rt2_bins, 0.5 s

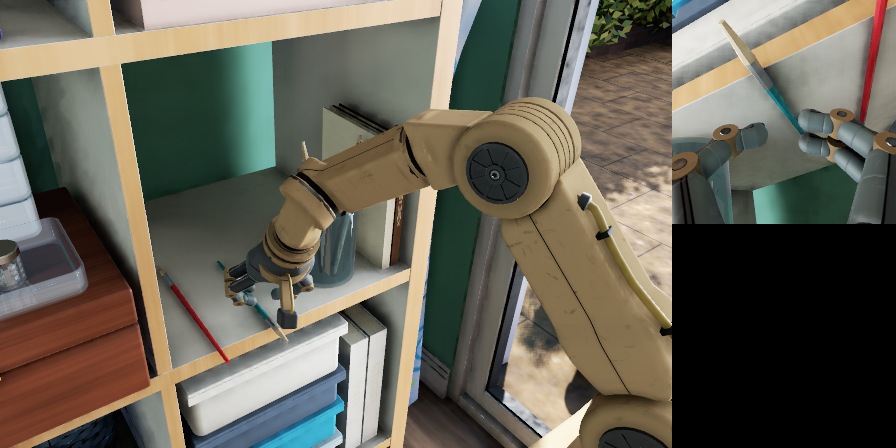R 170 -427 32, 5 -48 -88, 93 -30 21, 19, tips 0 -18 108, 10 16 109, -10 16 109. Camera 440 102 514, -50 -69 -53, -82 57 3

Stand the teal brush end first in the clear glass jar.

0 129 134 115 174 135 164 210 128 129 128 128 128 128 128 128 128
